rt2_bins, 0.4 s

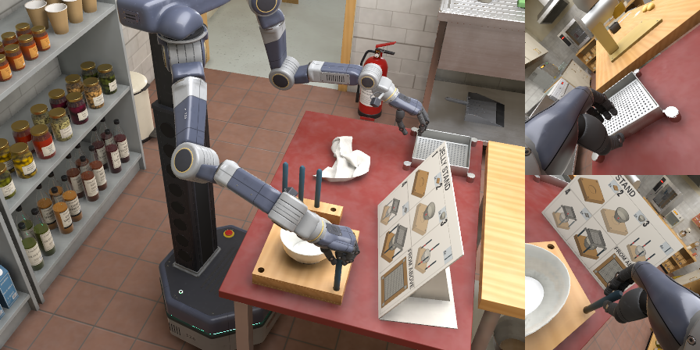R 617 -382 149, 9 5 -99, 75 65 10, 7, tips 16 37 124, 24 58 125, 5 59 124, -10 43 56, -22 42 51. L 593 315 85, 26 5 -96, -95 -18 -26, 32, tips 15 -23 124, 21 -71 125, 5 -70 125, -12 -71 121, -28 -73 109. Base. Camera 916 -1296 1205, -37 67 -64, 88 48 0

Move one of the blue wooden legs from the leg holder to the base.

0 129 128 131 128 128 128 233 127 114 132 130 135 130 128 135 131 128 128 128 128 128 128 128 128 128 128 128 128 171 128 128 128 128 128 128 128 128 128 128 128 128 128 128 128 128 128 128
